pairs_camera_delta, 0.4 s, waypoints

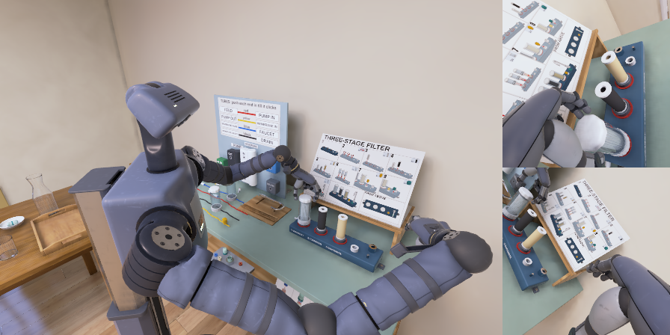R 443 212 663, 28 68 68, 10 -72 68, 96, tips 15 -12 123, 21 106 124, 4 106 125, -13 107 122, -28 104 102. L 234 130 1072, 3 91 41, -99 -2 11, 60, tips 15 -9 125, 24 -84 126, 6 -84 125, -10 -40 66, -21 -39 60. Base. Camera 742, -3 -91 -41

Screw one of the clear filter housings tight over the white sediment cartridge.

R: position x=+0 y=+0 z=-1 | L: position x=+1 y=+0 z=-1 rotation rx=-1.0 ry=-33.2 rz=-14.7 grip=-10 thumb thumb_x=+0 thumb_y=-4 thumb_z=+0 index index_x=+0 index_y=+5 index_z=+0 middle middle_x=+0 middle_y=+5 middle_z=+0 ring ring_x=+0 ring_y=+0 ring_z=-1 little little_x=+0 little_y=+0 little_z=+0 | base forward=+0 left=+0 turn_left=+0.0
